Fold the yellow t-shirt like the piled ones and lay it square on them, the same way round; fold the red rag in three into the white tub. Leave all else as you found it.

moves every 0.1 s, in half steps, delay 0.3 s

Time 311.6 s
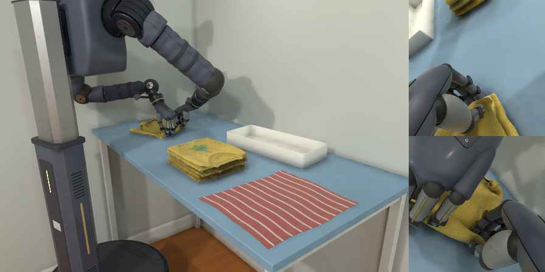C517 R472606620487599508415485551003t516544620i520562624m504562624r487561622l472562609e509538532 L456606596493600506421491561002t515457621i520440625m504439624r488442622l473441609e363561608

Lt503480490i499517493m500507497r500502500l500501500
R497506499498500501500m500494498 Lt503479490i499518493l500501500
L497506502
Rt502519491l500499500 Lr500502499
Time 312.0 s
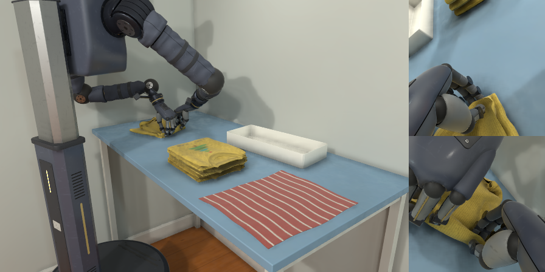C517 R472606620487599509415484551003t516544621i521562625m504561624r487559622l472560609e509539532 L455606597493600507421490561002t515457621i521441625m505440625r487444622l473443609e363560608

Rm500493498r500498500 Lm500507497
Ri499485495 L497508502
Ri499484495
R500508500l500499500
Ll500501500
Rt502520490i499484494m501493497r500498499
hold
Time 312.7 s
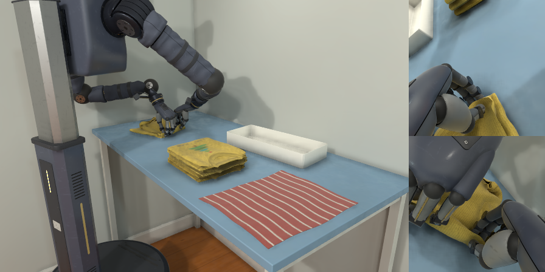C517 R471606620486599509415484551002t516544621i521561625m504561624r487558622l472559609e508539532 L455606597493600507421490561001t515457621i521441625m504441624r487445622l472444609e363560608

Rm500493498
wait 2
Rt503521490l500499500
hold
R502506499 L497504502
R502498499i500483494m501493497 L498496501499498503500
R502490499 L499488503
R500482500 L501482502500498500500t503479490r500502500
R500476500m500492497r500498500 L502476499499498498500
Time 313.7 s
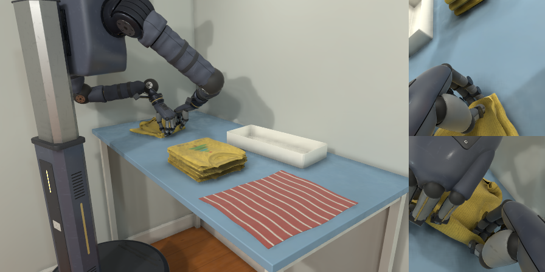C517 R471605620486599508415484551002t516544621i520561625m504560625r487557622l472558609e508539532 L455606597493600507421490561001t515457621i521441625m504441624r487445622l472445609e363560608

R502474499500498500500t502522490 L503472498499496498500
R502472499 L503472498t503479490m501507497
R502470499i500482493l500499500 L503472498500498500500i499519493
R502470499t503522489m501491497 L504470500498498501500
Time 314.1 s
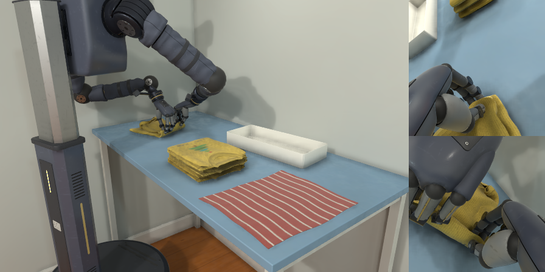C517 R472601620487599508415484551002t516544621i520561625m504560625r487556622l472558609e510537532 L455601597492600506420491560001t515457621i521441626m504441624r487446622l472445609e363560609

R502468499 L504466500497496499500m500508497
R503466498500498500500r500498500 L503466498499496498500t503478489l500501500
R503464498t502523488m500491496l501499500 L504466495499496498500r500501500
R503462498 L507464496i498519492m500508497
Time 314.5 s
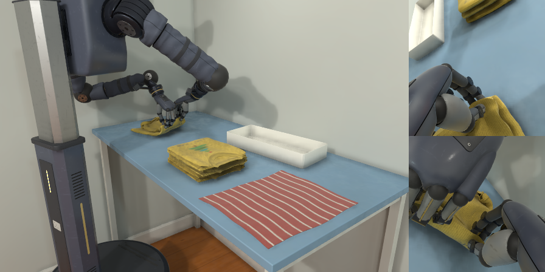C517 R472595620487599508415484550002t517544622i522561626m504560626r487556622l472557609e512535531 L456595596492600505419491558001t516457622i521441626m505441624r487447622l472445609e364560609

R506462499500498500500 L508462495499496498500
R505462497 L508460495499494498500t503477489e512490516
R507462496498496501500 L510460494499494498500e511486526
R507460496 L511460495499494498500i501520492e514488519
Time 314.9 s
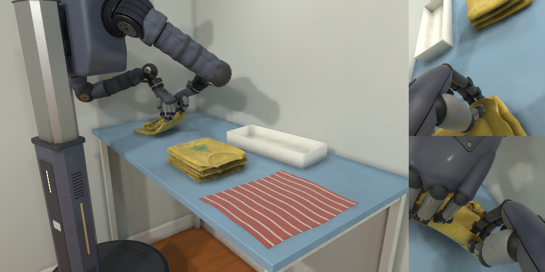C517 R473587619487599508414485549002t517544622i522561626m504560626r487555622l473556609e515532530 L457587596494600504417492556001t515457622i520441626m504442625r487447622l472446609e366559610

R507460496500496500500 L512460493498494497500r500501500e516492511
R508458495500494500500 L514458492498494497500m501508496l500501500e519486519
R510458494 L515458490499494498500e520482525
R513458494500496500500 L516458492499494498500e525486517
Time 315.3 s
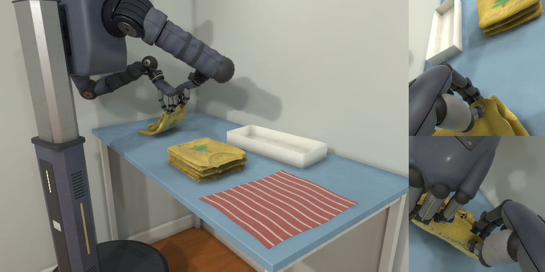C517 R474578618486599507413485547002t517544622i522561626m504560626r487555622l473556609e517529530 L460578594495600503415494552001t514457622i519441626m503442625r487447622l472446609e369557614

R513456494500496500500e515474498 L518458491498494497500
R514456492500496500500 L520458490498494497500
R515458490500494500500 L520458490498494497500e528482515
R515458490498494501500 L520458487498494497500e528476525
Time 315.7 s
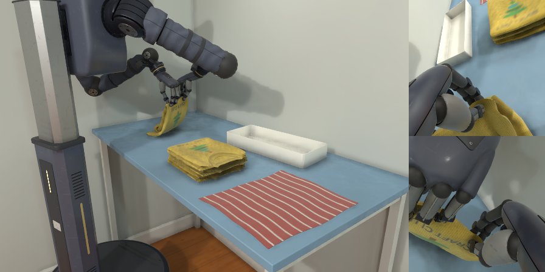C517 R477569617486599507412484544002t517544622i522561626m504560626r487555622l473556609e520525529 L463569592497600501412497548000t514457622i519441626m504442625r487448622l472447609e374554618

R516458492497494499500 L523458488498494497500e531480516
R517458494499492498500 L525458487498492497500
R518458491500492500500 L526460489498492497500
R520460490500492500500 L525460487500492496500
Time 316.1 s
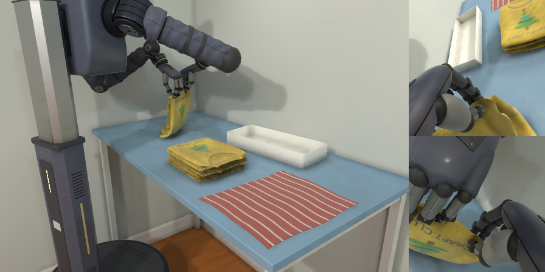C517 R480560615486599506410485541002t517544622i522561626m504560626r487555622l473556609e523520528 L468560590499600500410500544000t514457622i519441626m504442625r487448622l472447609e380550621

R520462490499492498500 L527462486500492496500e533476512
R521464489499494498500 L528464488498492497500e533468519
R521464489500494500500 L529464489498492497500e534474509
R521466489500492500500 L528466485500494496500
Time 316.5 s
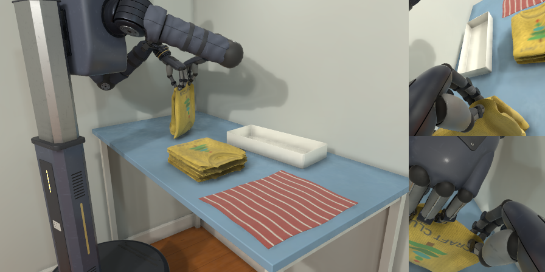C517 R484551613486599505407485535001t517544622i522561626m504560626r487555622l473556609e524516528 L473551587502600499408503539000t514457622i519441626m504442625r487448622l472447609e388548621

R521468489499492498500 L530470484500494496500
R523470488499492498500 L530472484498494497500
R523474488498494501500 L529472486498494497500e531474504
R523476488498494501500 L529474486500492496500e528462515
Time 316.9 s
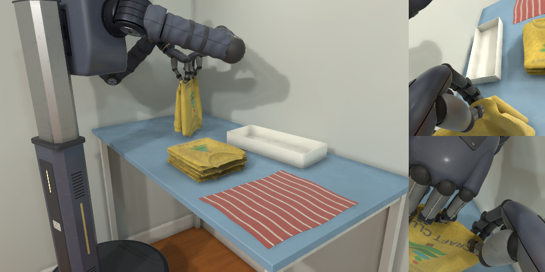C517 R489543611487599504406486530001t518544622i522561626m504560626r487555622l473556609e526512528 L480544584505600498406505534000t514457622i519441626m504441625r487448622l472447609e395542623

R523478488499492498500 L531478485500492496500e528460518
R523480488500492500500 L530480484499492498500e527460516
R523480488500492500500 L528482485499492498500e526460512
R523482488500492500500 L528482485500492496500e524460511
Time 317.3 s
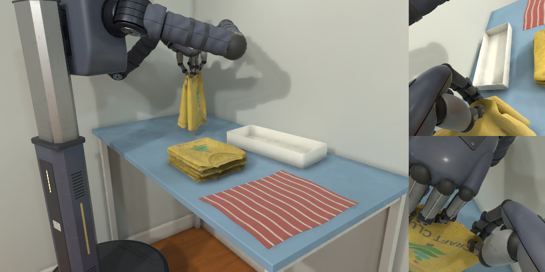C517 R494538608487599503404486525001t518544622i522561626m504560626r487554622l473556609e527509528 L487538581508600498404508529000t514456622i519441626m504441625r487448622l472447609e402536623

R520484487500492500500 L529486486500492496500e524462511
R519486488500492500500 L528486488500492496500e522460510
R519488488499492498500 L526486489499492498500e521460508
R519488488499492498500 L525488487499492498500e520462506
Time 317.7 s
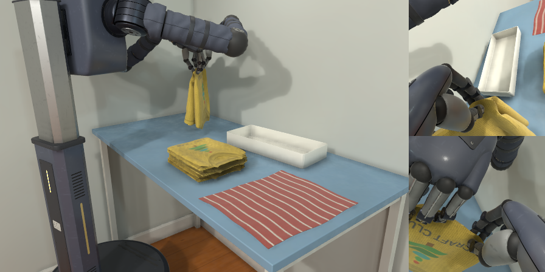C517 R499534605486599502403486519001t518544622i522561626m504560626r487554622l473556609e528506527 L493534577510600498403510523000t513456622i519441626m504441625r487448622l472447609e408528626

R517490489500494500500 L523490488501494497500e518468503
R515490490500494500500 L521490489501494497500e516474499
R515490490 L520490490498494497500e515478498
R512492493500496500500 L516492492499496498500e512482497
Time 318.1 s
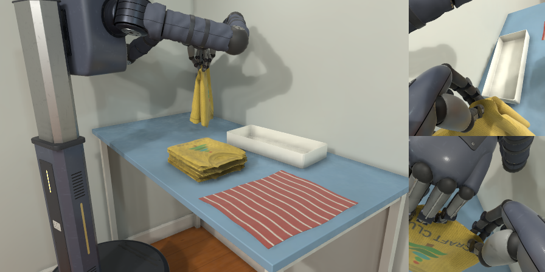C517 R504531603487599502402487514001t518544622i522561626m504560626r487554622l473556609e528505527 L499532575511599498402511517000t513456622i519441626m504441625r487448622l472447609e413519628

R507496496 Le508488497
hold
hold
hold
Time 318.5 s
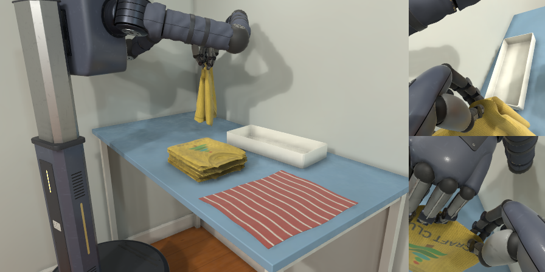C517 R507529601486599501401486510001t518544622i522561626m504559626r487554622l473556609e529503527 L503530573512599498402513514000t513456622i519441626m504441625r487448622l472447609e416514627

hold
hold
hold
hold
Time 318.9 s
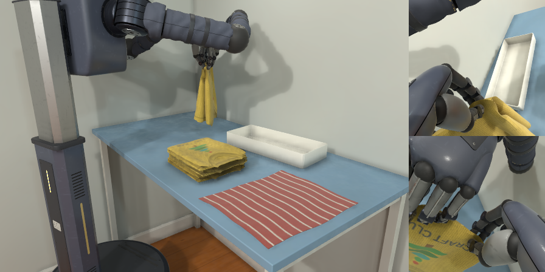C517 R507529601486599501401486510001t518544622i522561626m504559626r487554622l473556609e529503527 L503530573512599498402513514000t513456622i519441626m504441625r487448622l472447609e416513627

hold
hold
hold
hold
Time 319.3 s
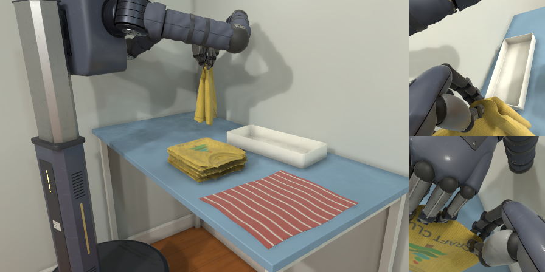C517 R507529601486599501401486510001t518544622i522561626m504559626r487554622l473556609e529503527 L503530573512599498402513514000t513456622i519441626m504441625r487448622l472447609e416513627

B500500495
B500500485
B500500473
L501500494 B500500462
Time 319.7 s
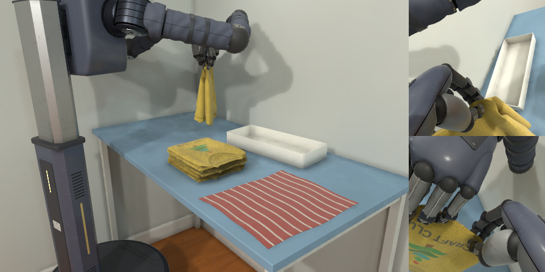C517 R507529601486599501401486510001t518544622i522561626m504559626r487554622l473556609e529503527 L503530573512599498402513514000t513456622i519441626m504441625r487448622l472447609e416513627

R504500495 L503500493 B500500452
B500500443
R501498497 B500500435
B500500429
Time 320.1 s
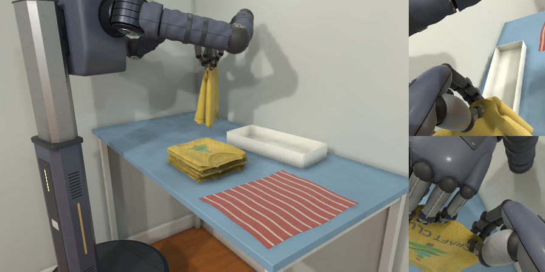C517 R513529591487599502403487519001t518544622i522561626m504560626r487554622l473556609e528503517 L507530563512599497403513523000t513456622i519441626m504441625r487448622l472447609e423513625

B500500425
B500500423
R499500498 B500500422
L499498498 B500500423
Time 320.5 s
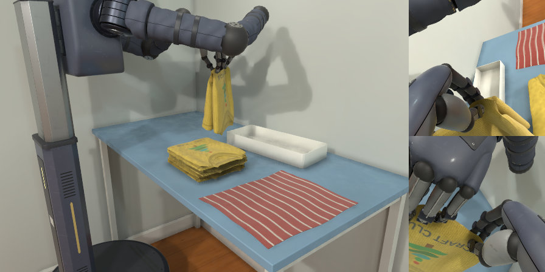C517 R523529565487599505409486538001t518544622i522561626m504560626r487554622l473556609e524503492 L511530539511599494410513541000t514456622i519441626m504441625r487448622l472447609e441513618

B500500425
B500500430
B500500436
B500500444
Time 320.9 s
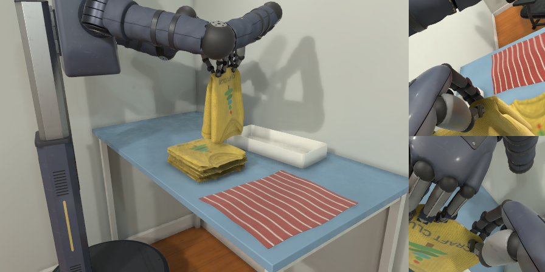C517 R528529534489599508420486558001t517544622i522561626m504560626r487554622l473556609e511503462 L511530511510599492422513561000t514456622i519441626m504441625r487448622l472447609e461513604

L499500503 B500500452
B500500462
R500498504 B500500473
L500500504 B500500485
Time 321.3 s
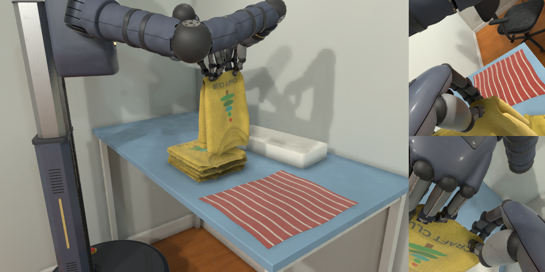C517 R527529509491599510432486572001t517544622i523561626m504560626r487554622l473556609e496503440 L505530490508599490435513575000t515456622i519441626m504441625r487448622l472447609e474513589

R499500506
R499500506 L500498504
L499498503
hold
